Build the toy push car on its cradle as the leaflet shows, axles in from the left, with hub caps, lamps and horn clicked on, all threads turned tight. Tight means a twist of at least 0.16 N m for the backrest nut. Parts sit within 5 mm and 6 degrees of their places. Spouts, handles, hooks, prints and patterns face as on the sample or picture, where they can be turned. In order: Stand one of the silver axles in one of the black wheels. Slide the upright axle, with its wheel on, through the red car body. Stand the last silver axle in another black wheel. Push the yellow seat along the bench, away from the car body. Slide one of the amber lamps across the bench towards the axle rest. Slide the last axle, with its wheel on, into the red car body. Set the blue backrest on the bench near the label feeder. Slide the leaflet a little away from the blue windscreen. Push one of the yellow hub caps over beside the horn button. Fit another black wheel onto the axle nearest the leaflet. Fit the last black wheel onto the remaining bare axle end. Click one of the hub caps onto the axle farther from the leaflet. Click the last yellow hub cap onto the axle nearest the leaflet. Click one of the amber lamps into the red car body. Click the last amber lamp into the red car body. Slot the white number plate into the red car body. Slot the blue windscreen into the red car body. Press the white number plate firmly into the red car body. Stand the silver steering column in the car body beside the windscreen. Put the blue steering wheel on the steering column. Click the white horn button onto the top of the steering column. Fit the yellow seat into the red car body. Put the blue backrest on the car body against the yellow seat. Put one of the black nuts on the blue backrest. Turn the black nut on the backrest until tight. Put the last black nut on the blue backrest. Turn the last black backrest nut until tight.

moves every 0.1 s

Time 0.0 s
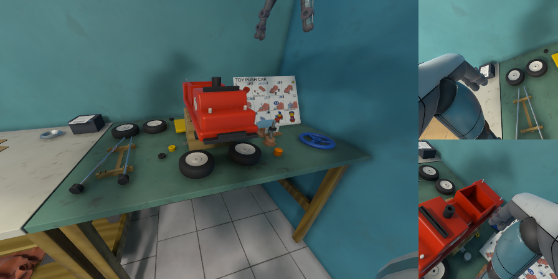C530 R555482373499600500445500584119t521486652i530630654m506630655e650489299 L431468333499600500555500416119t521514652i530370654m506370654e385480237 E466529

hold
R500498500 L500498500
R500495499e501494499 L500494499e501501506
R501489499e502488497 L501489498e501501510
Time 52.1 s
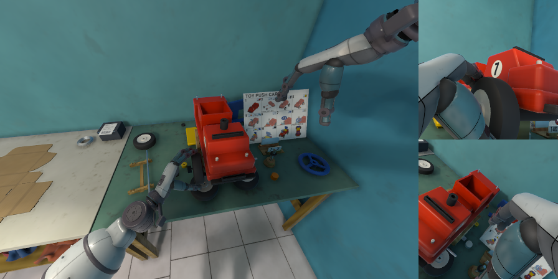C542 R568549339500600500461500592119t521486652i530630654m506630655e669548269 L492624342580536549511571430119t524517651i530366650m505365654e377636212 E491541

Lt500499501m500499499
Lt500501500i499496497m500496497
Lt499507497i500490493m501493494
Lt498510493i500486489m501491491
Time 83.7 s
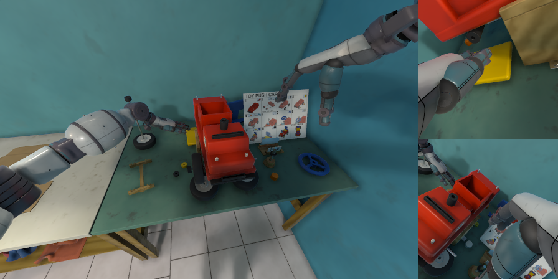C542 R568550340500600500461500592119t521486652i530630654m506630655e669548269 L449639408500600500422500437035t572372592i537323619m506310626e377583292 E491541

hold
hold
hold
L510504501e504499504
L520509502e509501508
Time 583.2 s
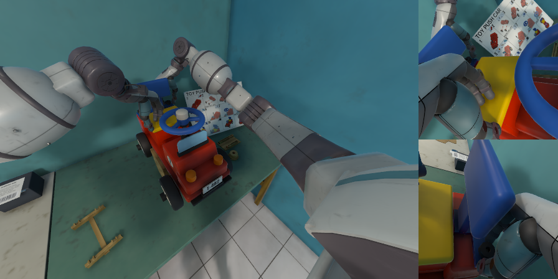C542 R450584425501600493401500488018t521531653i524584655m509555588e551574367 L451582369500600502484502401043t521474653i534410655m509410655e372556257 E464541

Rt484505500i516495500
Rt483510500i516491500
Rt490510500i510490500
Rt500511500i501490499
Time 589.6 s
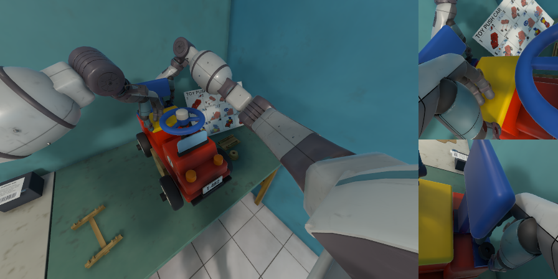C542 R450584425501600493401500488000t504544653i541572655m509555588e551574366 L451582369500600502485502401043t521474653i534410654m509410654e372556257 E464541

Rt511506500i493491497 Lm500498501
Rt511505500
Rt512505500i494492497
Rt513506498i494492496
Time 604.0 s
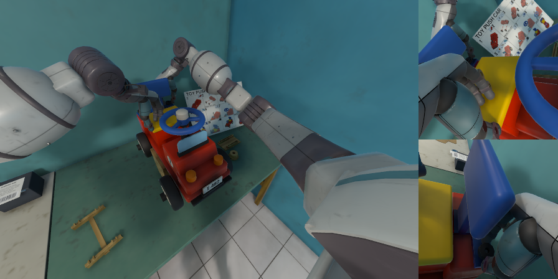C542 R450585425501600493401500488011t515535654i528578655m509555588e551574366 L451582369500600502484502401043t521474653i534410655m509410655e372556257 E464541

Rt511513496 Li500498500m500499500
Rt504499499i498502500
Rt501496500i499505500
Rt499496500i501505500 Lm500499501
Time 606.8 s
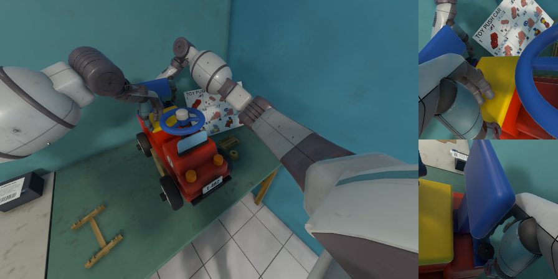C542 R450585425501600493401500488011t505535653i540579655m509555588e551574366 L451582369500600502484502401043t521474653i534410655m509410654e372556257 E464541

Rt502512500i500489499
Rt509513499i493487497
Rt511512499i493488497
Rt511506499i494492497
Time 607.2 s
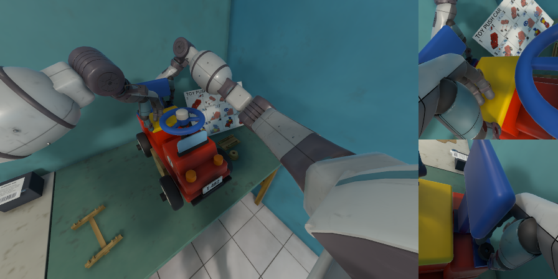C542 R450585425501600493401500488000t505544653i540572655m509555588e551574367 L451582369500600502484502401043t521474653i534410655m509410654e372556257 E464541

Rt511506499i494492497
Rt512506499i493492497
Rt513507498i493492496
Rt514508497i492492496
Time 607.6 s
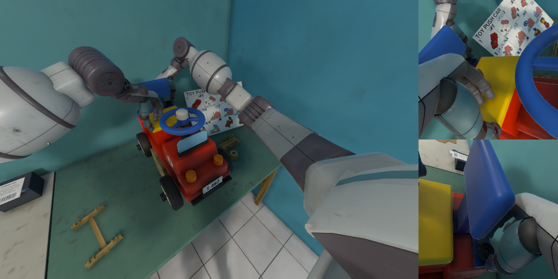C542 R450585425501600493401500488005t508540654i536575656m509555588e551574367 L451582369500600502484502401043t521474653i534410655m509410654e372556257 E464541

Rt514509497i492491496
Rt514510496i492490496
Rt512512496i494489496
Rt510513496
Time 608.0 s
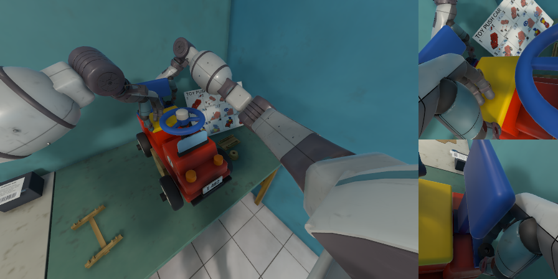C542 R450585425501600493401500488012t518534653i526579655m509555588e551574366 L451582369500600502484502401043t521474653i534410655m509410654e373556257 E464541

Rt503499500i498503500
Rt501496500i500506500
Rt498496500i502505500
Rt492499500i508501500
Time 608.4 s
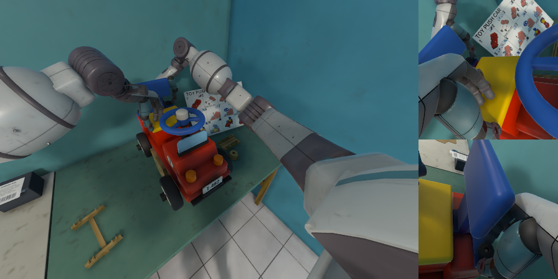C542 R450584425501600493401500488018t521531653i524584655m509555588e551574366 L451582369500600502484502401043t521474653i534410655m509410655e372556257 E464541

Rt485504500i514496500
Rt482509500i516491500
Rt488511500i512490500
Rt497511499i503490499
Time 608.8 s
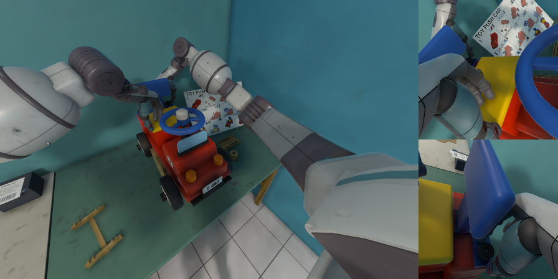C542 R450585425501600493401500488008t502537654i542577655m509555588e551574366 L451582369500600502484502401043t521474653i534410655m509410655e372556257 E464541

Rt507513499i496488498
Rt511513499i492487497
Rt511506500i494491497
Rt511506500i494492497
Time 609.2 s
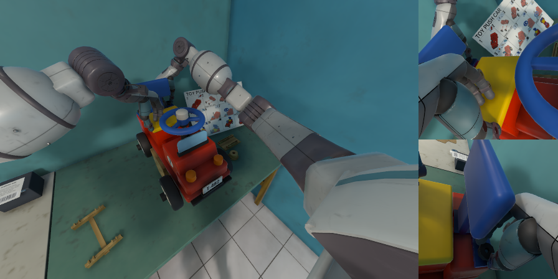C542 R450584425501600493401500488000t505544653i540572655m509555588e551574367 L451582369500600502484502401043t521474653i534410655m509410655e372556257 E464541

Rt512506499i494492496
Rt513506498i493492496
Rt514507497i492492496 Li499498500
Rt514508497i491491496
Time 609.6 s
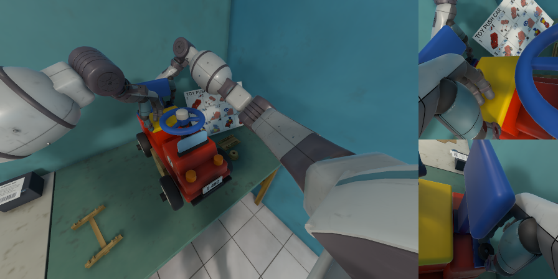C542 R450585425501600493401500488006t510539653i535576655m509555588e551574366 L451582369500600502484502401043t521474653i534410655m509410654e372556257 E464541

Rt514510497i492491496
Rt513512497i493489497
Rt511513497
Rt504499500i497502500 Li500499501
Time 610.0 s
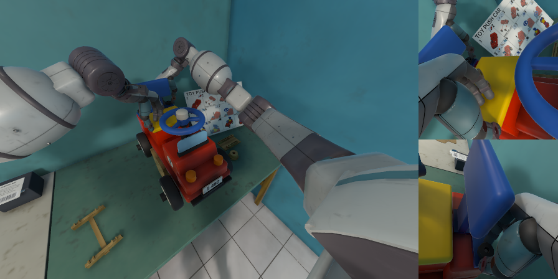C542 R450585425501600493401500488012t519535654i524580655m509555588e551574366 L451582369500600502484502401044t521474653i533410654m509410654e372556257 E464541

Rt502496499i500504499
Rt501496499i501505499 Li501499501
Rt495498500i505502500
Rt487502500i512498500
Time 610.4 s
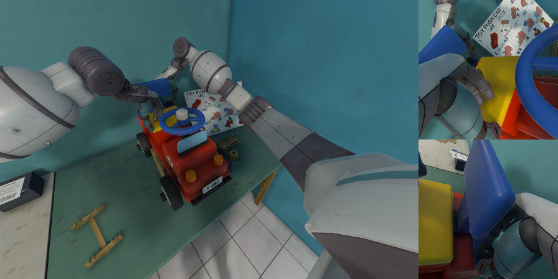C542 R450585425501600493401500488018t520531653i525584655m509555588e551574367 L451582369500600502484502401044t521474653i533410655m509410655e372556257 E464541

Rt482507500i516493500
Rt485510500i515491500
Rt494510500i507490500
Rt503512500i498489499
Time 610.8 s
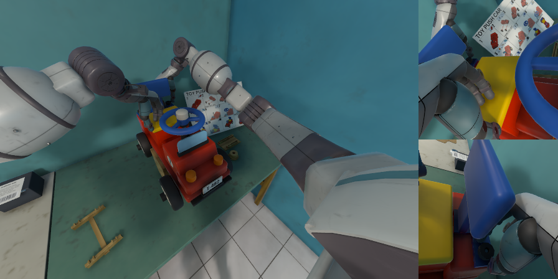C542 R450585425501600493401500488006t502539653i543575655m509555588e551574366 L451582369500600502485502401044t521474653i533410655m509410655e372556257 E464541

Rt510513499i493487497
Rt512508499i493490497
Ri494492497
Rt511506499i494492497
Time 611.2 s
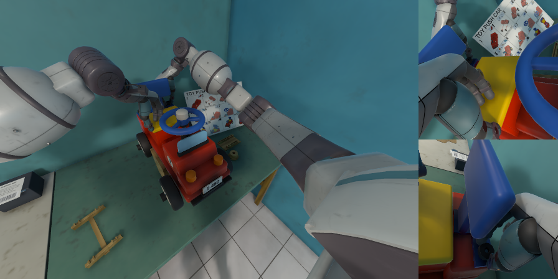C542 R450585425501600493401500488001t506543653i539572655m509555588e551574366 L451582369500600502485502401044t521474653i533410655m509410655e372556257 E464541

Rt512507499i493492497 Li501500500
Rt513507498i493492496
Rt514508497i492492496
Rt514509497i492491496 Lm500498501
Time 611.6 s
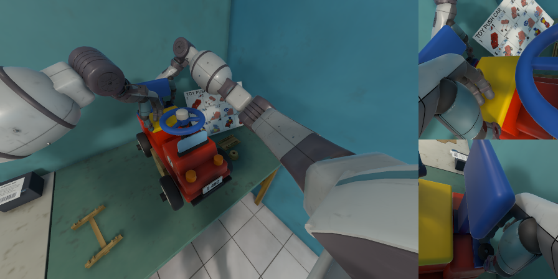C542 R450585425501600493401500488008t511538653i533577655m509555588e551574366 L451582369500600502485502401043t521474653i534410654m509410654e373556257 E464541

Rt514511496i493490496
Ri495489496
Rt505500500i496501500
Rt503498500i498504500
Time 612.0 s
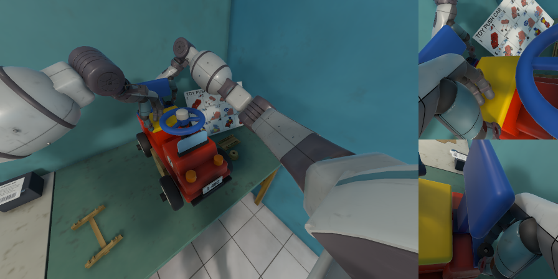C542 R450585425500600493401500488013t520534653i524579655m509555588e551574366 L451582369500600502485502401043t521474653i534410654m509410654e373556257 E464541

Rt501496500i499505500
Rt498497500i503503500 Lm499498501
Rt491500500i510500500
Rt484505500i516495500
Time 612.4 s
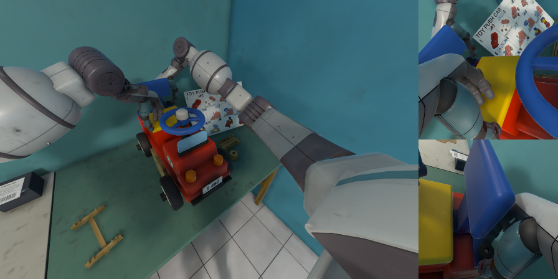C542 R450585425501600493401500488018t518531653i527584655m509555588e551574366 L450582369500600502485502401044t521474653i534410654m509410654e372556257 E464541

Rt483510500i516491500
Rt489510500i510490500 Lm500498501
Rt500512499i501489499 Li500500501
Rt508513499i494488497
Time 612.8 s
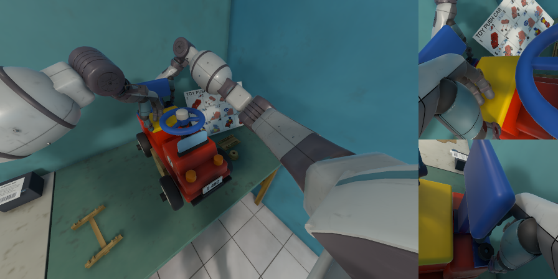C542 R450585425501600493401500488002t502541654i543573655m509555588e551574366 L450582369500600502485502401044t521474653i534410654m509410654e372556257 E464541

Rt511513498i492487496 Li500501501
Rt511506500i494491497
Rt511506499i494492497
Rt512505499i493492497
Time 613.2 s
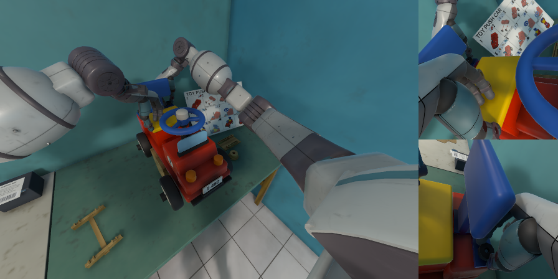C542 R450585425501600493401500488001t506543653i539572655m509555588e551574366 L451582369500600502485502401044t521474653i534410655m509410655e372556257 E464541

Rt513506498i492492496 Lm501499501
Rt514508498i492492496
Rt514509497i492491496
Rt514511497i493490496
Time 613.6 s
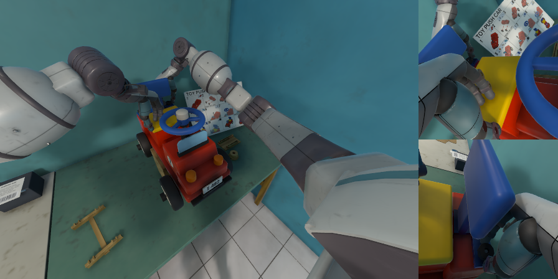C542 R450585425501600493401500488009t512537654i531578655m509555588e551574366 L451582369500600502485502401043t521474653i534410655m509410655e372556257 E464541

Rt513512496i494489496
Rt511513496
Rt504499499i498502500 Li500500499
Rt501496499i499505500
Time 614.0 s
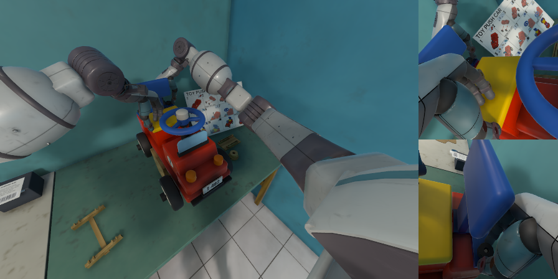C542 R450585425500600493401500488013t521534653i524580655m509555588e551574366 L451582369500600502485502401043t521474653i534410655m509410655e372556257 E464541

Rt499496500i501505500 L500510500
Rt493498500i507502500 Lm500498501
Rt486503500i514497500 L500510500
Rt482509500i517492500 Li500500501
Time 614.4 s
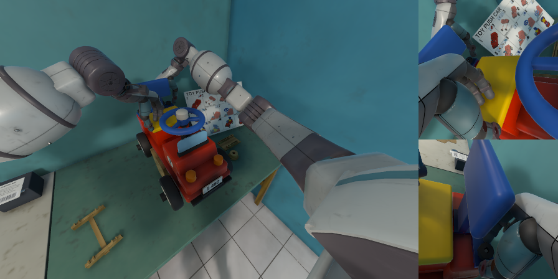C542 R450585425501600493401500488018t515531653i530583655m509555588e551574366 L451582369499600502485502401043t521474653i534410654m509410654e373555257 E464541

Rt486511500i513490500
Rt495511500i504490499
Rt505512499i496489498
Rt511513499i493487497 L499511500
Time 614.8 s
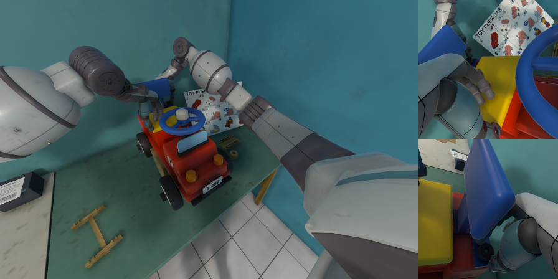C542 R450585425501600493401500488000t503543653i541572655m509555588e551574366 L451582369500600502485502401044t521474653i534410655m509410654e373556257 E464541

Rt512507500i494491498
Ri494491497 Li499500501
Rt512506499i494492496
Rt513506498i493492496
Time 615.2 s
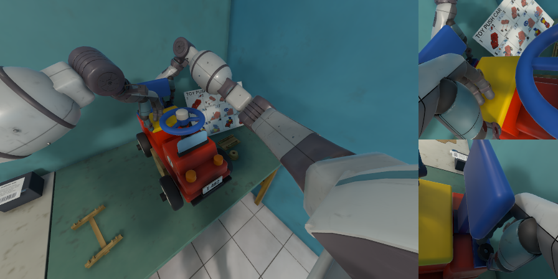C542 R450584425501600493401500488002t506542653i538573655m509555588e551574367 L451582369500600502485502401044t521474653i533410655m509410655e372556257 E464541

Rt514507498i492492496 L499511500
Rt515508497i492492496
Rt514509497i492491496
Rt514511497i493489497
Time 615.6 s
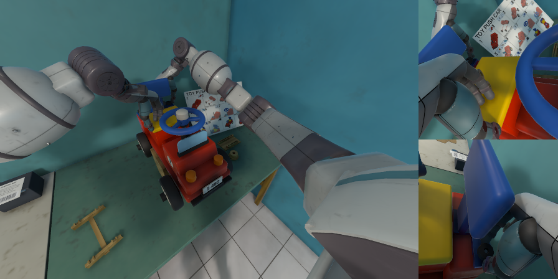C542 R450585425501600493401500488010t514536653i530578655m509555588e551574366 L451582369500600502484502401044t521474653i533410655m509410655e372556257 E464541

Rt512512497i495488497 Li501500500
Rt505499500i496501500 Lm500499501
Rt502497500i499504500
Rt500496499i500505499
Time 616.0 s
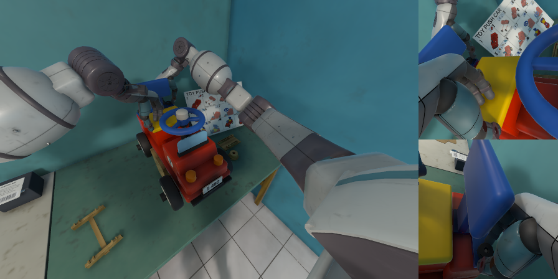C542 R450585425501600493401500488014t521533654i523581655m509555588e551574366 L451582369500600502485502401043t521474653i534410655m509410655e372556257 E464541

Rt496497500i504503500 Lm500499501
Rt489501500i511499500
Rt483506500i516494500
Rt483510500i516491500
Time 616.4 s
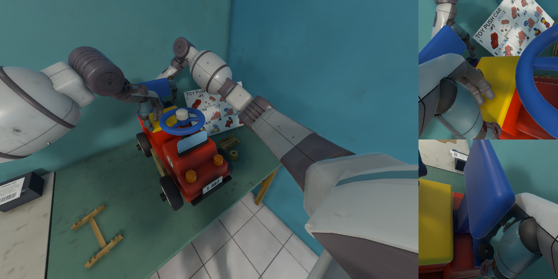C542 R450585425501600493401500488017t514531654i531583655m509555588e551574366 L451582369500600502485502401044t521474653i534410655m509410655e372556257 E464541

Rt491510499i509490499 Li500500499
Rt502512499i500489498 Lm500500501
Rt509513499i493487497
Rt510512499i492488497 Lm500500501
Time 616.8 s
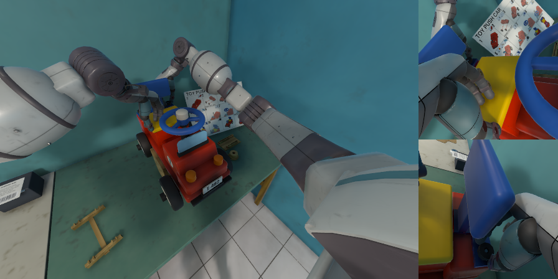C542 R450585425501600493401500488000t504544653i541572655m509555588e551574366 L451582369499600502485502401044t521474653i534410654m509410654e373556257 E464541

Rt511506500i493491498 Li500501501
Rt512506499
Rt513506499i493492496
Rt513507498i492491496
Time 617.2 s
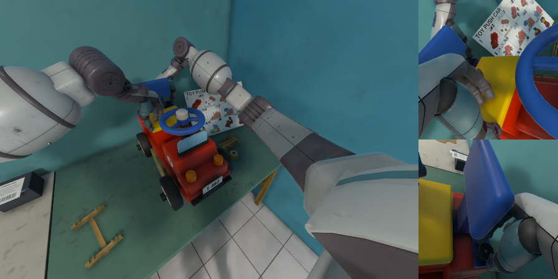C542 R450584425501600493401500488003t507541653i538574656m509555588e551573366 L451582369500600502484502401043t521474653i534410654m509410654e373556257 E464541

Rt514508498i492491496
Rt514509497i492491496
Rt513511496i493490496 Lm499500501
Rt512512496i495489496
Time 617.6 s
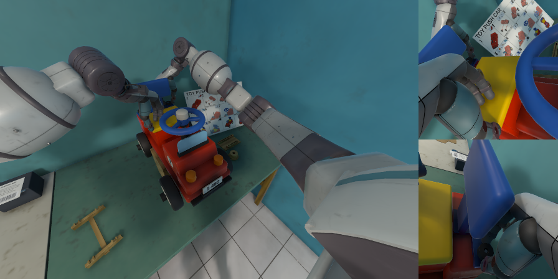C542 R450585425501600493401500488011t517535654i528579655m509555588e551574366 L451582369500600502484502401043t521474653i534410654m509410654e373556257 E464541

Ri497488496
Rt502498500i498503500
Rt500495500i499505500
Rt498496499i502505500 Li501500501
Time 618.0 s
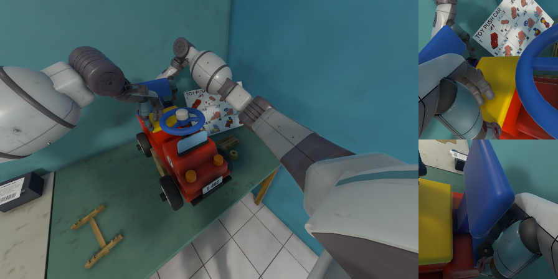C542 R450585425501600493401500488015t521533653i523582655m509555588e551574366 L451582369500600502484502401043t521474653i533410654m509410654e372556257 E464541

Rt492499500i508501500
Rt485504500i515496500 Lm500500501
Rt482509500i517492500
Rt488511500i512491500
